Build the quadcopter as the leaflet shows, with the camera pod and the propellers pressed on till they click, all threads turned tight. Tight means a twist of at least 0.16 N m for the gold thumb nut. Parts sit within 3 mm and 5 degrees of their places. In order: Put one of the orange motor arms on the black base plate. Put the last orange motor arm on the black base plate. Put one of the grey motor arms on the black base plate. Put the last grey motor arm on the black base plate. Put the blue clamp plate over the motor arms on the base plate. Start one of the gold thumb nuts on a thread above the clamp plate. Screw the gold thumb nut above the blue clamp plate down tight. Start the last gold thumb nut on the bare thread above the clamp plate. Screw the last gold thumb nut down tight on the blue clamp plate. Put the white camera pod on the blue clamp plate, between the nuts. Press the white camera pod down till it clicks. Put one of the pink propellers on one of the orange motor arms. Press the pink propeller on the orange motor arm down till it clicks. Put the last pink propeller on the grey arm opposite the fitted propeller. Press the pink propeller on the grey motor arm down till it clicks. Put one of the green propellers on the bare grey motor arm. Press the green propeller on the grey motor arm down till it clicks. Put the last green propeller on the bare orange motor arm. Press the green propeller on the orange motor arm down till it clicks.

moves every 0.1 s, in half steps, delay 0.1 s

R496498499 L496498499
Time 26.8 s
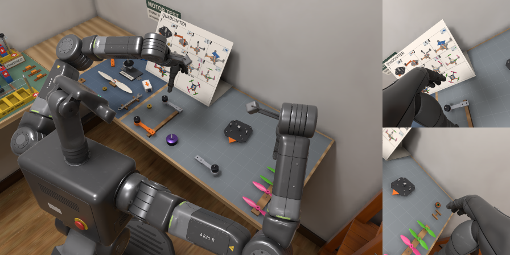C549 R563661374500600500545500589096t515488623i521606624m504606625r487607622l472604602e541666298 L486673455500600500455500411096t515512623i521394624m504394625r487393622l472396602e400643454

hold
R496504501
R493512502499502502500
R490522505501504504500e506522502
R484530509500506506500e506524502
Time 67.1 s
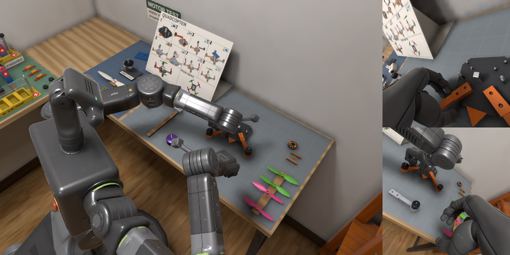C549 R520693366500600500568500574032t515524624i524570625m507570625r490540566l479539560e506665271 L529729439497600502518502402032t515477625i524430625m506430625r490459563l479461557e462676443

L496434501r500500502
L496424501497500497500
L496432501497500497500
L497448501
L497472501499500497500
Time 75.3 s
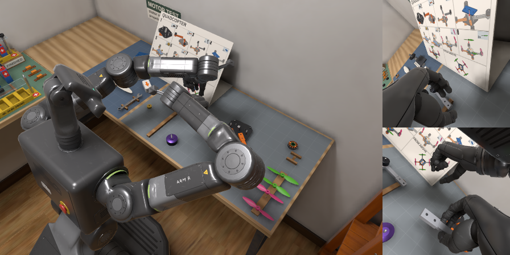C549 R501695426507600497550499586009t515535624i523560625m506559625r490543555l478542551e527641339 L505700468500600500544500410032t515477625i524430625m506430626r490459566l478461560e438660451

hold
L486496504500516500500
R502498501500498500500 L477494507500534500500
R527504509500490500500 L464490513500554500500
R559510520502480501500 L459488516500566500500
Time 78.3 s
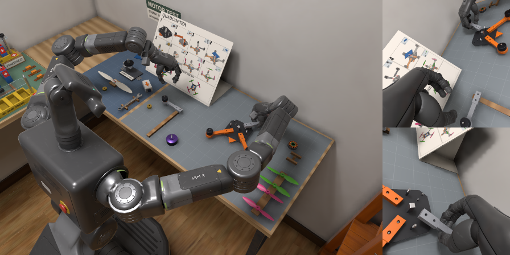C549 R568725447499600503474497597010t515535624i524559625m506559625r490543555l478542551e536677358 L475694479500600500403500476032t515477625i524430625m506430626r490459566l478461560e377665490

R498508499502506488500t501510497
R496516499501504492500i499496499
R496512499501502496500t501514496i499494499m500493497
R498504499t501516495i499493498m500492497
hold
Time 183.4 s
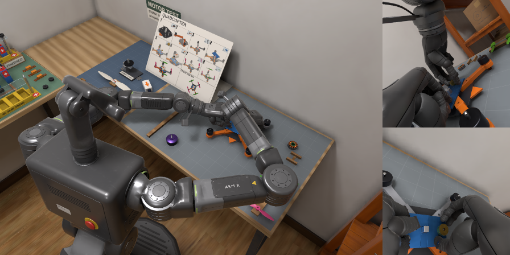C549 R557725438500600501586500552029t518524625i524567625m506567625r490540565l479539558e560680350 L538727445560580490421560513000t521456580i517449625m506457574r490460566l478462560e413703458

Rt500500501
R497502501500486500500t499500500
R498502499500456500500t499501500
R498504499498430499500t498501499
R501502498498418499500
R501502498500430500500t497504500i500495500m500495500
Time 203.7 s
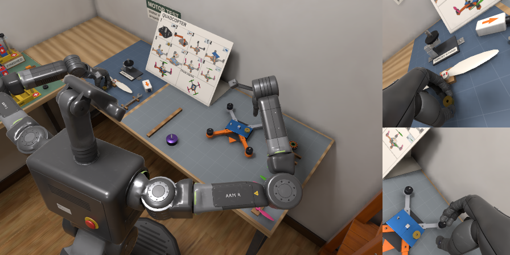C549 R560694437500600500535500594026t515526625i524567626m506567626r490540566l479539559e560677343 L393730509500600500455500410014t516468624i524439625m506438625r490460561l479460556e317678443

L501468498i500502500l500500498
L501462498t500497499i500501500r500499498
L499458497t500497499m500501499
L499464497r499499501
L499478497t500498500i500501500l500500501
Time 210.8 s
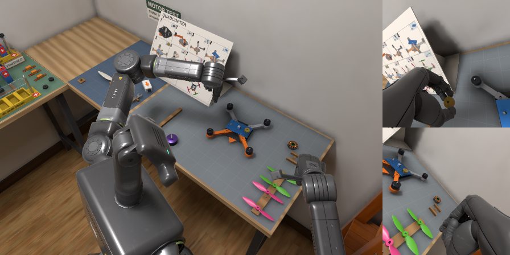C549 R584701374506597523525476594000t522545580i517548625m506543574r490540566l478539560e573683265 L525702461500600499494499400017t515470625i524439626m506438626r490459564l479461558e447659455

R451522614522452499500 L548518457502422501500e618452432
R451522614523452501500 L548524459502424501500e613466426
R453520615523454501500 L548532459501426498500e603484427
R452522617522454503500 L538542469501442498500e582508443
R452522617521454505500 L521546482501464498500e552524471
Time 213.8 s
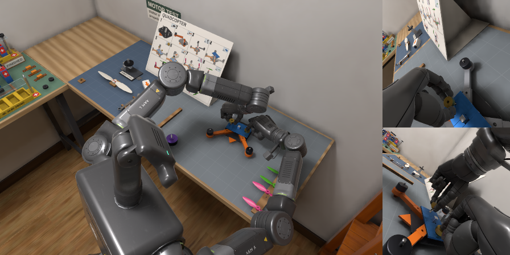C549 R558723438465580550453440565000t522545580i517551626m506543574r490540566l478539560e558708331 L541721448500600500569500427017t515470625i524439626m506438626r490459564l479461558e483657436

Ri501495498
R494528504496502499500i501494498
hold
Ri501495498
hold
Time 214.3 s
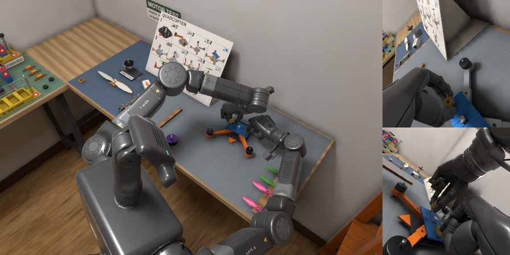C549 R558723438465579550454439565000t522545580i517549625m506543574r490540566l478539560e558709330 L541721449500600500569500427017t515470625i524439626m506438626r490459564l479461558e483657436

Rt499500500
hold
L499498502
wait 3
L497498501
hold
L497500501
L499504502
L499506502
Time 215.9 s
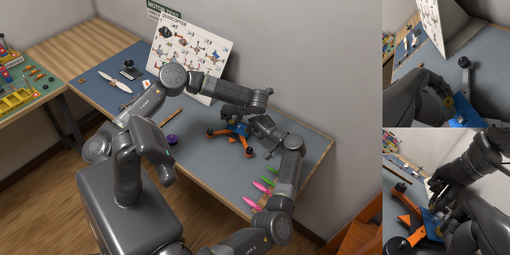C549 R558723438465579550454439565000t521544580i517548625m506543574r490540566l478539560e558709330 L541723449500600500569500427017t515470625i524439626m506438626r490459564l479461558e483658436

hold
hold
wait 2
Ri500497498 L499500502499550497500t501494499i500502500m500502499
L497500501499598497500t501493498m500503498r499500498l500500498e437468538
Ri500498499 L497498501501628498500i499502499m500503499r499500497
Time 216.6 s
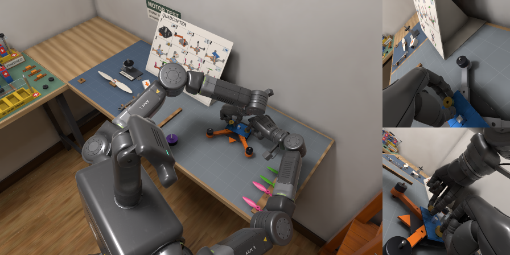C549 R558723438465579550454439565000t521544580i517549625m506543574r490540566l478539560e558709331 L541724449500600500561500421016t515470625i524439625m506438625r490459564l479461558e481657438

L497498501500630500500r500500497l500500498e403476550
L499498502500628500500r500499497l501499498
Ri500499499 L499498502500628500500e390504550
Ri500499499 L499498502501624498500l500499498
L499498502501618498500
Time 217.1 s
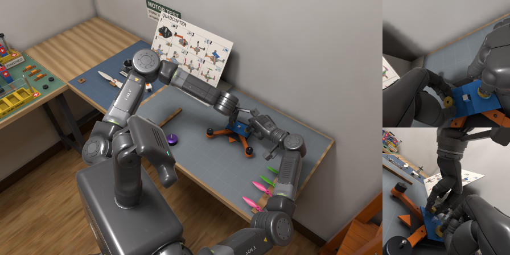C549 R558723438465579550454439565000t521544580i517549625m506543574r490540566l478539560e559709330 L541724449500600499457499410015t517469624i523440625m506439625r490459560l479460555e458653450

Ri500500499 L499498502501604498500e428528526
Re497500503 L501498503501590498500t498495499
Ri499501500 L501498503499582497500
L501498503498578499500
Ri499501500 L501498503500578500500e489558515
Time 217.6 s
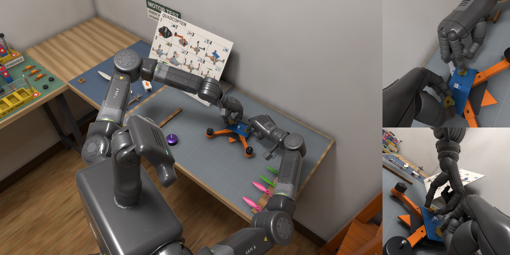C549 R558723438465579550454439565000t521544580i517549625m506543574r490540566l478539560e559708330 L541724449500600500403500475015t516469624i523439625m506439625r490458559l478459553e441659456

Ri499502500 L501498503501580498500
L501500504501582498500
L501498503500588500500t497495498i500502500
Ri499502500 L502500501500596500500
Ri499502500 L502500501500606500500
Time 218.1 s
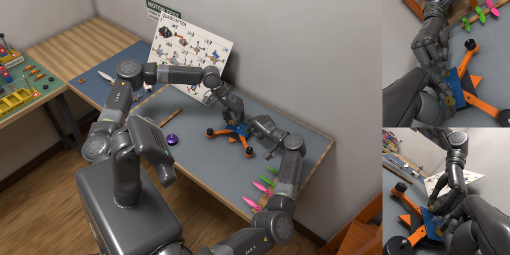C549 R558723438465579550454439565000t521544580i517550625m506543574r490540566l478539560e559708330 L541724449500600500414500550015t516469624i524438626m506439625r490458559l478459553e447674458

Ri499502500 L500500500500618500500
L500500500502628501500e630512453
Ri499503500 L500500500502632501500
Ri499503500 L500498500502606501500t500498499i500502499m500501499
L500500500499560502500t500501500i500501500m500501500
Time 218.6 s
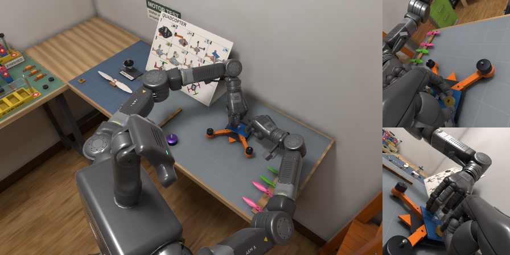C549 R558723438465579550454439565000t521544580i517550625m506543574r490540566l478539560e559708330 L541724449502600500498500600015t515468624i524438626m506439625r490458559l478459553e475678447

L500498500501522503500t500501500i500499500m500499500
L497498501t499501500i500498500m500498500
L497500501501472503500t500502500i500497500m500497500e470494520
L499500504501424503500t500503500i500497500m500497500
L497500503500386500500t500503500i500497500m500497500
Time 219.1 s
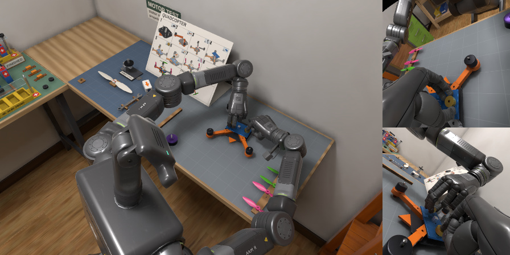C549 R558724438465579550454439565000t521544580i517551625m506543574r490540566l478539560e559708330 L541724449501600500509500600019t515471624i524436626m506437625r490458559l478459553e477678446

L495498503500370500500t500501500i500497500m500497500r500500502l500501502e361490561
L496498501498374499500r500502503l500501504
Ri499503500 L499498497498386499500r500502504
L501500498499396497500t500501501i499500500l501501504e424460512
L503498499499406497500r500500502
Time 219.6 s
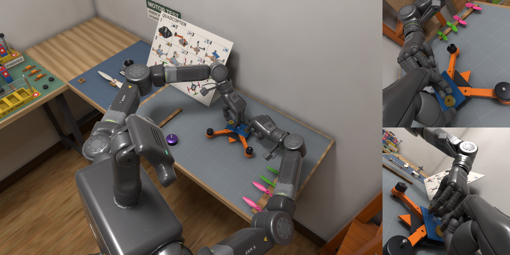C549 R558723438465579550454439565000t521544580i517550625m506543574r490540566l478539560e559708330 L541724449499600500416499554025t515473624i524432626m506433625r490460563l478460557e445673459

Ri499503500 L500498500499416497500r500500502
Ri499503500 L500500500498420499500e481452494
L500500500498420499500r500499501
L501500498500420500500e506470494
Re494508504 L500500500500420500500r500500501e520504498
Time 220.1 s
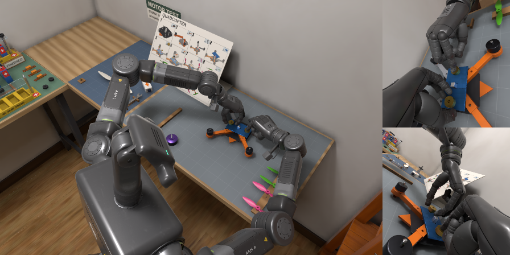C549 R558723438465579550454439565000t521544580i517550625m506543574r490540566l478539560e559708330 L541724449500600500401500485026t515474625i523432626m506433625r490460565l479461559e441662457

Ri499503500 L501500503500414500500e531530502
L501500503498396499500e559524494
L501500503498378499500
L502498501500370500500
L502498501501370503500t500494500i500506500m500505500e614490456
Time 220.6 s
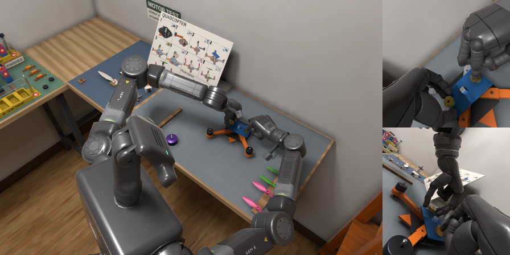C549 R558723438465579550454439565000t521544580i517550625m506543574r490540566l478539560e559709330 L541724449501600499439500421026t515474625i523432626m506433625r490460566l479461559e451666456

Ri499503500 L501500503499370502500
L500502500499368502500t500494500i500507500m500505500e605482438
Ri499503500 L498502499499368504500t500499500i500507500m500505500e601464424
Ri499503500 L499498502499386502500m500506500e585466429
Ri499503500 L499496502500432500500t501494499i500503499m500502499
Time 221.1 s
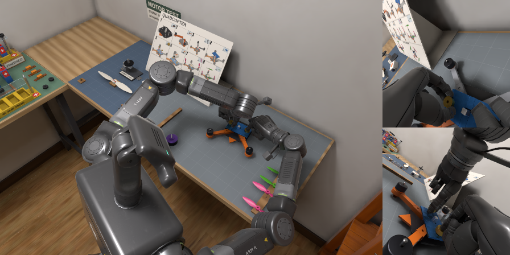C549 R558724438465579550454439565000t521544580i517551625m506543574r490540566l478539560e559708330 L541724449501600500544499410016t514470625i524439626m506438626r490460566l479461559e477662443

Ri499503500 L498498499500476500500t501490497m499503497r500500497l500499498
Ll501500497
Lt501494498r500500497l501500497
L497498501498504499500i499503499r500500497l500500498
L497498501498540499500r500499498l500499498e477482513
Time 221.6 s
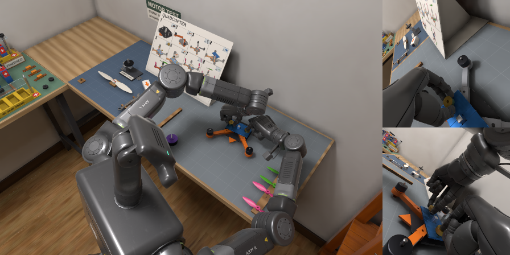C549 R558724438465579550454439565000t521544580i517551625m506543574r490540566l478539560e559708330 L541724449500600500569500427014t515468624i524440626m506438625r490460563l479461556e482660438

L498498499500588500500r500499498
L496498499500620500500t499495499l500499499e422468543
Ri499502500 L496498499500628500500r500499499
L498498499500630500500e396490552
L498500499500630500500i499504498
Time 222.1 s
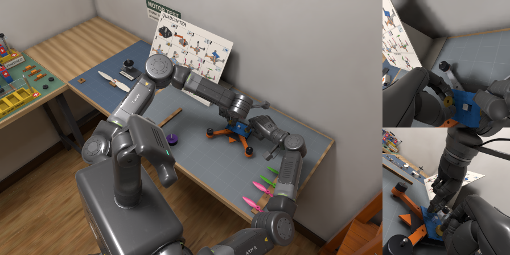C549 R558724438465579550454439565000t521544580i517551625m506543574r490540566l478539560e559708330 L541724448500600500493500400014t516468625i524439626m506438625r490459560l478460555e464655448

L498500499500626500500t498494498e392516546
L497498501499618497500r500499499l500500499
L497498501499608497500e420522526
L499498502499596497500t498495499
L499498502501586498500
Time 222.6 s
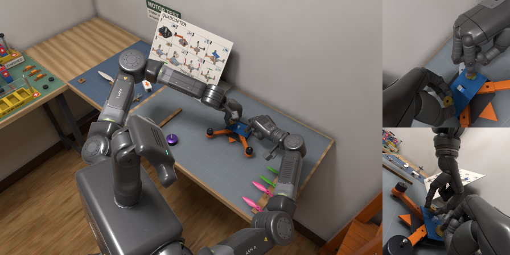C549 R558724438465579550454439565000t521544580i517550625m506543574r490540566l478539560e559708330 L541724448500600500416500446014t515467624i524439626m506437625r490458559l478459554e445659456

L499498502499582497500
L501498503499580497500t499495499m501504499
L501498503500578500500t499496499e502560511
Ri499503500 L499498502500580500500t499494498
Ri499503500 L499500502500588500500t499494498i500502500m500503499l501500501
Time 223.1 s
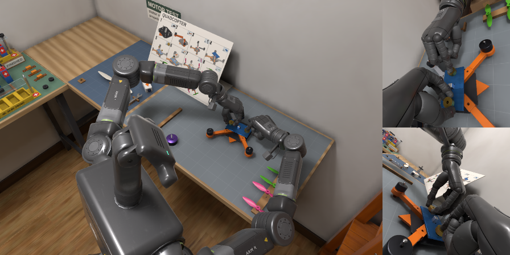C549 R558723438465579550454439565000t521544580i517550625m506543574r490540566l478539560e559709330 L541724448500600500401500514014t514469625i523441625m507438625r490458559l478460554e440668459

Ri499503500 L499500502501596498500
L501500503501606498500t499493498
L501500503500618500500l500500499e607518471
L502500501502626501500
L503500499502630501500
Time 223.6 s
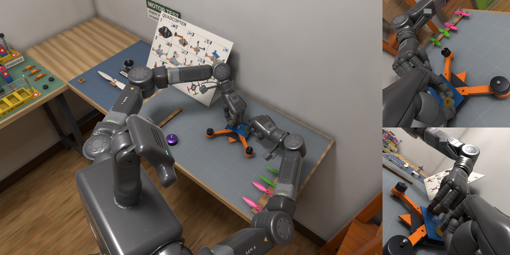C549 R558724438466579550454439565000t521544580i517551625m506543574r490540566l478539560e559708330 L541724449500600500445501584014t515469624i524440626m507438625r490458559l479460554e455678457

L503500499500608500500t499496499i500502499m500502499
L501498498500566500500t500499500i500501500m500501500l500500501
L501498498t499500500i500499500m500499500
Ri499503500 L500498500504504501500t499501499i500498500m500497500
L500500500503476503500t498501499i500497500m500496500e478492516
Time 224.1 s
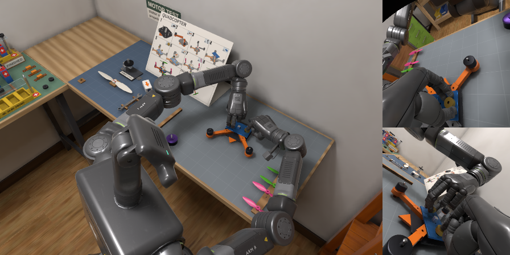C549 R558724438465579550454439565000t521544580i517551625m506543574r490540566l478539560e559708330 L541724448502600498515501599016t516471625i524440626m507439625r490458559l478460554e477679446

L500500500503428503500t499502499i500496500m500496500
L499500504501390503500t499503500i500493500m500496500r500500502l500500501
L497496503500372500500i500495500m500498500r500500503l501501503e362492559
L497498501499374497500t500501500r499500503l501502503
L498498499499384497500t500499500l501501503
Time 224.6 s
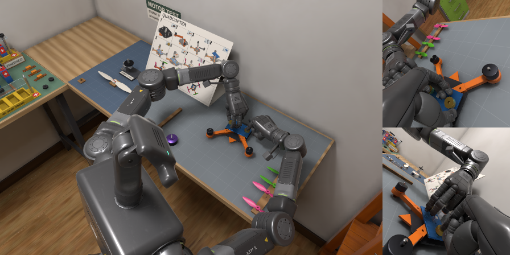C549 R558724438465579550454439565000t521544580i517551625m506543574r490540566l478539560e559709330 L541724449499600501453499588027t515475624i524433625m507433625r490458561l478460556e459678455

Ri499503500 L500500500499396497500r500500502l500500502e420462513
L500500500499404497500
L500498500498412499500l500500501
L500500500498418499500r500501501e483454494
L500498500500420500500
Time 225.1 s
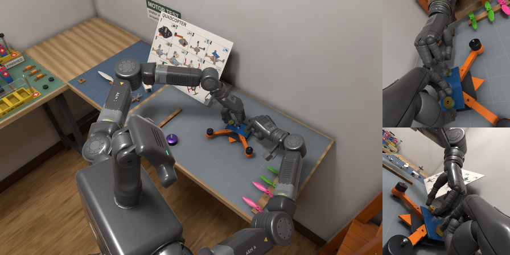C549 R558724438465579550454439565000t521544580i517551625m506543574r490540566l478539560e559708330 L541724448500600500402500519026t515474624i524433626m507433625r490458564l479461559e440670459

L500498500500420500500r500501501e509478492
L500500500500418500500r500501501e522510499
L501502503500408500500e540534501
L501500503498390499500
L503498503498376499500
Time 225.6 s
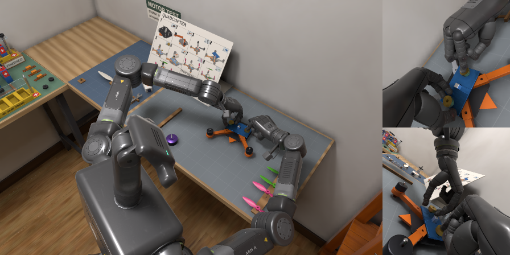C549 R558724438465579550454439565000t521544580i517551625m506543574r490540566l478539560e559708330 L541724448500600500418500442026t515474624i524433626m507433625r490460566l479461559e447668458

L502498501500370500500
L502500501499370502500t500495500i500506500m500505500e615484454
L500500500499368502500e613484445
L500500500499370502500t500495500i500506500m500505500e607464433
L498502499499370504500t500496500i500506500m499500500e600460424
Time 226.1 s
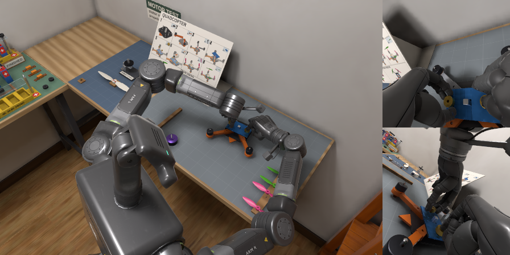C549 R558724438465579550454439565000t521544580i517551625m506543574r490540566l478539560e559708330 L541724448501600499515499401018t515470624i524438626m507436625r490460566l479461559e472664447

L498498499499392502500t500496500i499501500e580466432
L498496499500438500500t501497499i499503499m500502499
L497498501500478500500t502495498i498505498m500505499r500500498l500499498
Lt501497499m500504499r500500497
Ri500501500 Lm500502499r500500497l501500497
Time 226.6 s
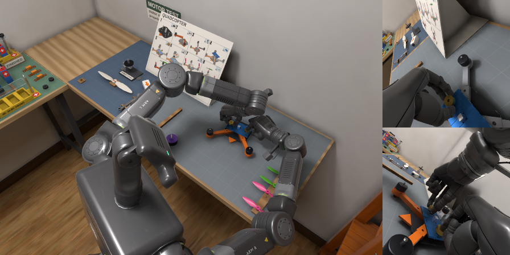C549 R558724438465579550454439565000t521544580i517551625m506543574r490540566l478539560e559708330 L541724448501600500569499428015t515468624i524438626m506437625r490460565l479461559e482659438

L500498500500506500500i499504499r500500497l501500498
L499498502500546500500t501495499r500499498e475478513
L499498502500592500500r500499498l500499499
L497498501500622500500l500499499
L497500501500628500500i500505498l500500499e407482551
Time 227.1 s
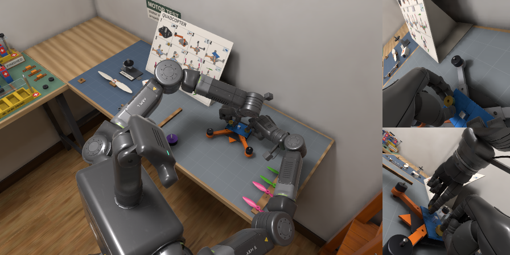C549 R558724438465579550454439565000t521544580i517551625m506543574r490540566l478539560e559708330 L541724448500600500545500411015t515468624i524438626m506438625r490459561l479460555e477656440

L499500502500630500500r500499499l500500499
L500500500500630500500l500500499e388504551
L500498500501626498500
Ri499502500 L500498500499618497500e406520534
L500498500499604497500
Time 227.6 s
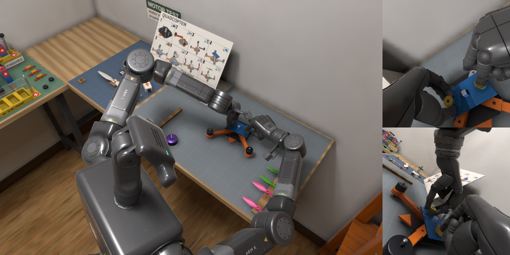C549 R558724438465579550454439565000t521544580i517551625m506543574r490540566l478539560e559709330 L541724449500600500440500420015t516469625i524439625m506438625r490458560l479460554e453656453

L500498500501594498500
L501500498501582498500
L501500498500578500500
L502498501500580500500t500494498i499503499r499500499
L502498501501580498500e504560512
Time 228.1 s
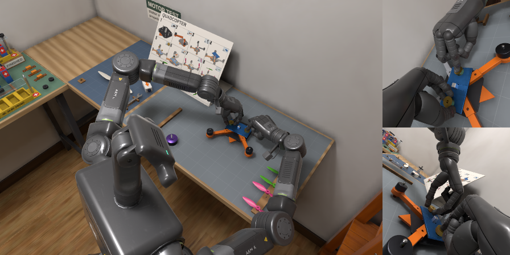C549 R558724438465579550454439565000t521544580i517550625m506543574r490540566l478539560e559708330 L541724448500600500401500487015t515469625i524440625m506438625r490458560l479460554e440663457

L499500502501580498500
L499500502500588500500
L500500500502596501500
L502500501500606500500
L502500501500618500500t498495499i500501500m500502500e603522471
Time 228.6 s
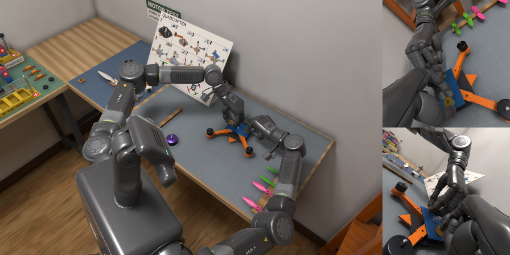C549 R558724438465579550454439565000t521544580i517550625m506543574r490540566l478539560e559709330 L541724449500600500417500556014t516468624i524440625m506438625r490458559l478459554e446675459

L501500498500626500500
L501500498502632501500
L501502498502610501500t499497499
Ri499503500 L501500496501566503500t500499500i500501500m500500499
Lt500501500i500499500m500498500e533492477
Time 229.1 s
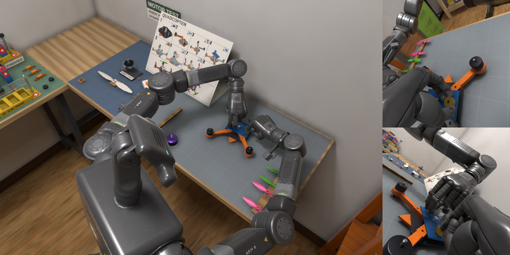C549 R558724438465579550454439565000t521544580i517551625m506543574r490540566l478539560e559708330 L541724449502600499504501600015t516469624i524440625m506438625r490458559l478459554e474679448

L498500499i500498500m500497500
L497500501501476503500t499501500i500497500m500497501
L499502502501430503500t499502499i500496500m500497500
L497500503500390500500t499502499m500497500e376498566
L495498503500372500500
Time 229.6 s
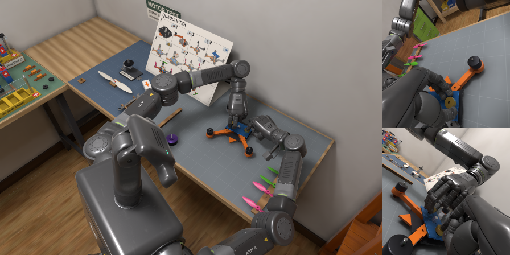C549 R558724438465579550454439565000t521544580i517551625m506543574r490540566l478539560e559708330 L541724448500600500495500600021t517472625i524437625m506435625r490458559l478459554e472679449

L496498501498374499500i500498500r500501501l500500501
L501498498498384499500r500502503l500501502e401476526
L501500498499394497500e420456513
L500498500499406497500r500500502
L500498500499414497500t499500500i500499500r500500502l501500502
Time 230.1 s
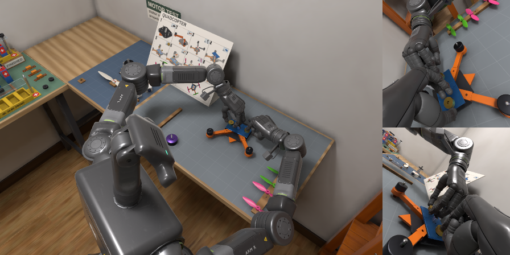C549 R558724438465579550454439565000t521544580i517551625m506543574r490540566l478539560e559708330 L541724448500600500412500548025t516474624i524434625m506433625r490460561l478460555e444673459

L500500500498418499500
L500500500500420500500r500500502e498454493
L500500500500420500500r500500502l500500502e513468494
Re495510503 L502498501500418500500r500500502e520500496
L501500503498412499500r500500502e535534501
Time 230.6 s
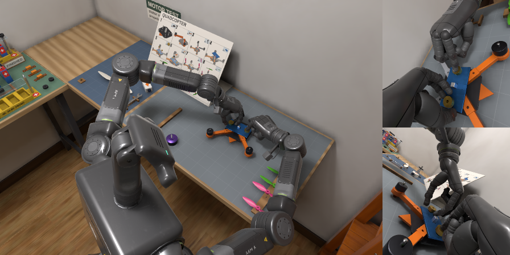C549 R558724438465579550454439565000t521544580i517551625m506543574r490540566l478539560e559708330 L541724448500600500402500479026t515474624i524433625m506433625r490460564l478461558e440663458

Ri500501500 L501500503498394499500l501500501
L501500503500376500500
L502498501500368500500
L502498501499370502500t500497500i500504500m500504500e614488456
L500500500499368502500m500505500e610488448
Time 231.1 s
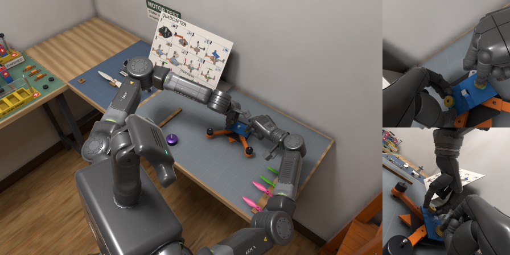C549 R558724438465579550454439565000t521544580i517551625m506543574r490540566l478539560e559708330 L541724448501600499468500405025t515474624i524433625m506433625r490460566l479461560e461666453

L500502500499368504500t500497500i500505500m500505500e608480437
Ri499502500 L498502499499370504500t499497500i500505500m500505500e601466426
L498498499499388502500i499500500m500505500e580466432
L500496500502434501500t500500501m500500499
L500496500500478500500t501498499i499503499m500502498r500500499l500500499
